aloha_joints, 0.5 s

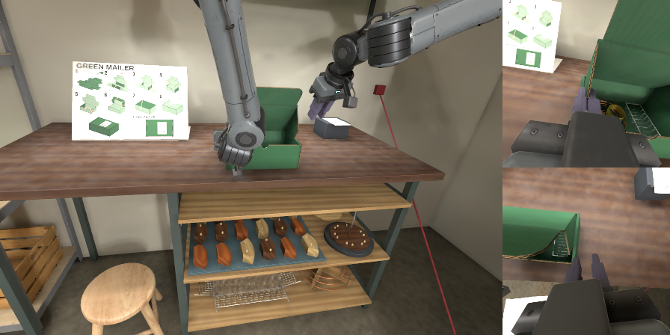R joints -5 33 -83 104 59 -48 14, 228 -110 182, 56 3 -83, 24 -96 13, 22. L joints -21 -5 -18 44 30 56 16, 264 148 106, 99 0 -13, 0 -100 -1, 6. Torso joints 768. Base. Camera -452 206 336, 89 -17 -43, -16 -99 6
[-0.367, -0.090, -0.320, 0.772, 0.530, 0.974, 0.279, 0.06, -0.087, 0.572, -1.451, 1.823, 1.035, -0.842, 0.249, 0.23, 0.768, 0.000, 0.000, 0.000]

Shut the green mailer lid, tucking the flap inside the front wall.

[-0.365, -0.092, -0.319, 0.767, 0.529, 0.976, 0.278, 0.00, 0.030, 0.703, -1.439, 2.059, 0.850, -1.151, 0.007, 0.91, 0.768, 0.000, 0.000, 0.000]
